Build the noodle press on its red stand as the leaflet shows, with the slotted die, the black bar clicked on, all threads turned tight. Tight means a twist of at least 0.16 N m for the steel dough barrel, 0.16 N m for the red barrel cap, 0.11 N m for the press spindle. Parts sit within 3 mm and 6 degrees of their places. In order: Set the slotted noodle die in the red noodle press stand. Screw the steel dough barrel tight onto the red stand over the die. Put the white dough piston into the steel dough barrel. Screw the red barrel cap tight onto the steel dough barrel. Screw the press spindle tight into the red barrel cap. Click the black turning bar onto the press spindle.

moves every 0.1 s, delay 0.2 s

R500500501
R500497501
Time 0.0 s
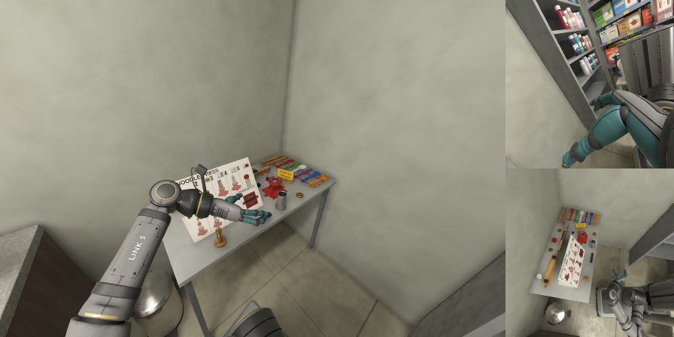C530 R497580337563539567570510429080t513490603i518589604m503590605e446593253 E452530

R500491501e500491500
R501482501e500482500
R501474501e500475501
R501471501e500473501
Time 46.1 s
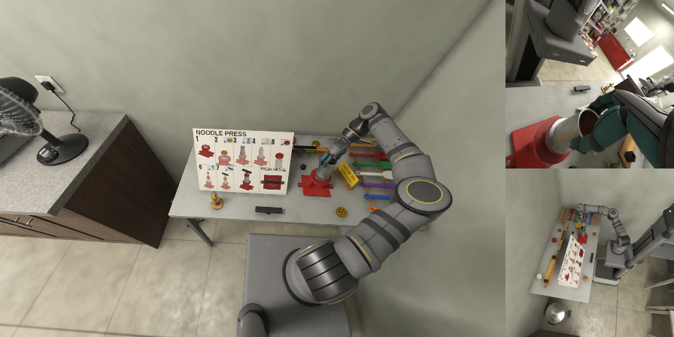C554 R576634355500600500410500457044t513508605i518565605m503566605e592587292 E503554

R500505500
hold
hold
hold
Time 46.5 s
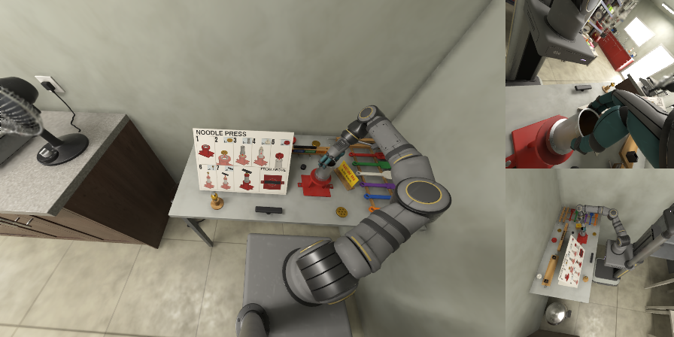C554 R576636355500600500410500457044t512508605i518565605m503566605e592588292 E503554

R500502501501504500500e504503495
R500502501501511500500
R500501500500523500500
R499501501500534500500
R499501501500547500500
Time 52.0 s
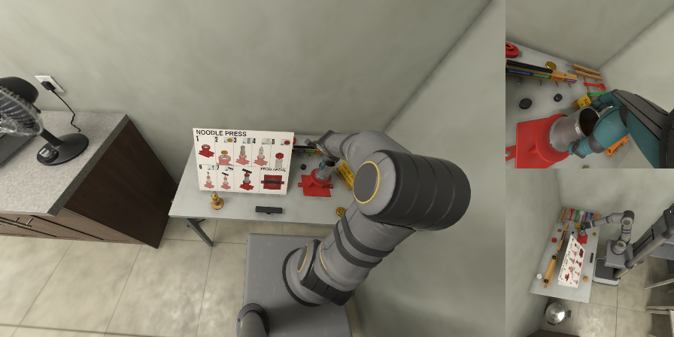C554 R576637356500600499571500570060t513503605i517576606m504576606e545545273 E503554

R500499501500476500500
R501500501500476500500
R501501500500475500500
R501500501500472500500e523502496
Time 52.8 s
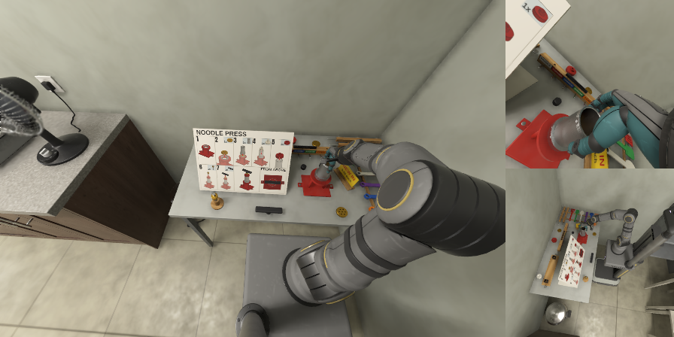C554 R575637356500600499507501600060t513503605i517576606m504576606e555546269 E503554

R501499500500443500500
R502500499500438500500
R502501499500437500500
R502501499500437500500
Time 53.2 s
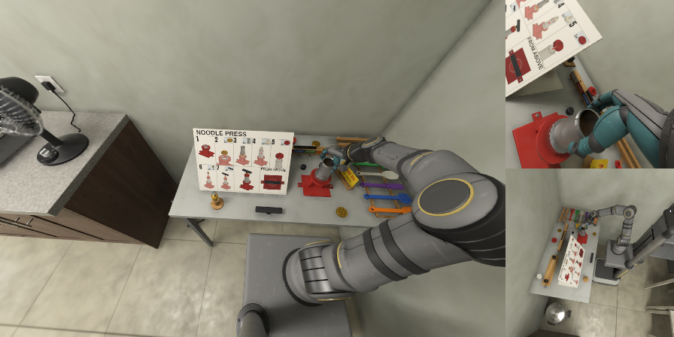C554 R575636356500600500447500585060t513503605i517576606m504576606e574554270 E503554

R501501499499437500500
R501501499499437499500
R500501499499438499500
R500500500499438499500
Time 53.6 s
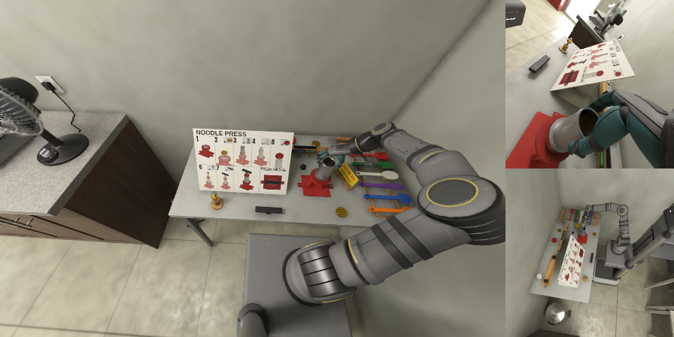C554 R575637356500600501402500519060t513503605i517576606m504576606e585569283 E503554

R500499500499442500500
R500499501499452500500
R499499500500467500500
R499499500500483499500
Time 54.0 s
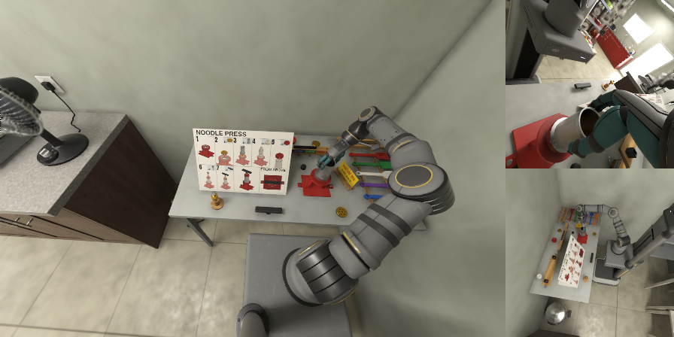C554 R576637355499600500416500445060t513503605i517576606m504576606e583578298 E503554

hold
hold
hold
Rt500504500i500496500m500495500
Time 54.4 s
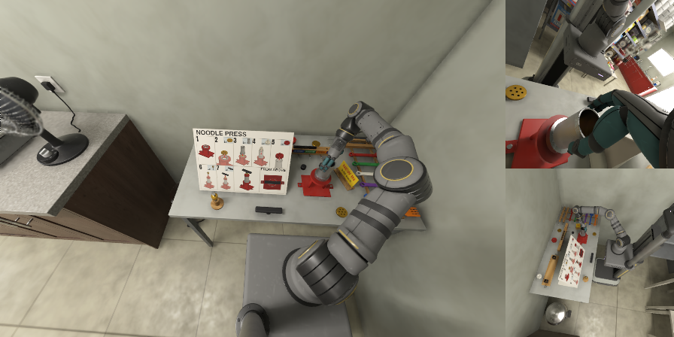C554 R576637356500600500430500428060t513503605i517576606m504576606e581579300 E503554

R500499501
R500499501500501500500t500504500m500495500
Rt500504500i500496500m500495500
R500500500500502500500t500504500i500496500m500495500
R500500500500502500500t500504500i500496500m500495500
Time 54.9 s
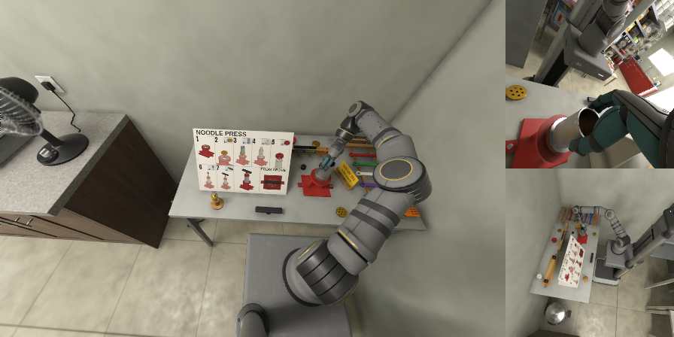C554 R576637356500600500430500429052t513507605i517572606m504571606e581579300 E503554

R500500500500504500500t500499500i500496500m500499500
R500500500500507500500i500495500
R500500500500517500500t500503500i500499500m500498499
R500500500500528500500t501512499i500494499m500495499
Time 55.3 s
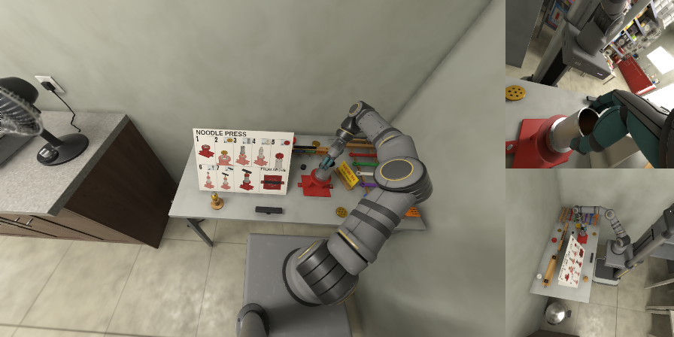C554 R576637356500600500427500431048t513508605i517568606m504568606e582579299 E503554

R500500500500543500500t501520497i500489498m500493498
R500499500500554500500t501521497i500487498m500492498e512479461
R500499500501561501500t501522497i499486498m500490498
R499499500501563501500
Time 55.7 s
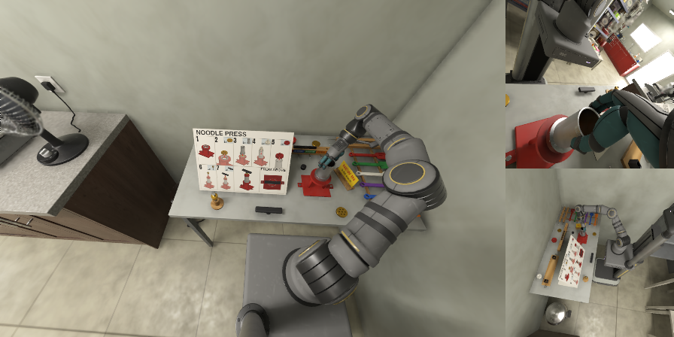C554 R576637356501600500406501466044t513510604i518567605m504567605e585574290 E503554

R499499500501563501500
R499499501500563501500t502521496
R500499501500563500500
R500499501500563500500
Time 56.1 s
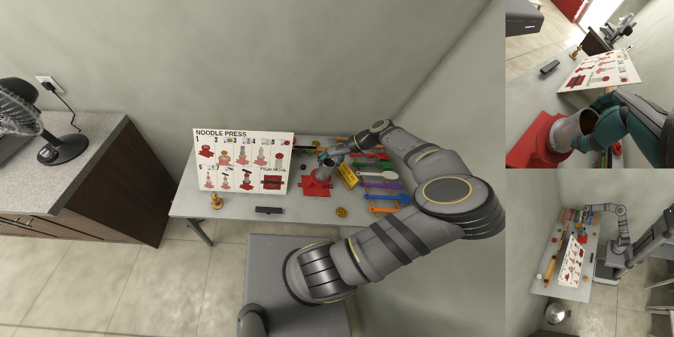C554 R575637356500600500410500544044t512510605i518566605m503567605e582561274 E503554

R500499501500563500500
R501499500500561500500
R501499500500550500500
R501499500501538500500
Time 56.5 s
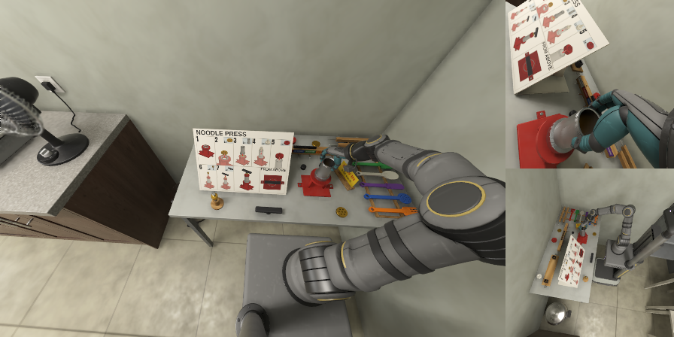C554 R575637356500600500470500595044t512510604i518566605m503567605e563548269 E503554

R501500500500530500500
R500500499500527499500
R500499500500526499500
R499499500500525500500
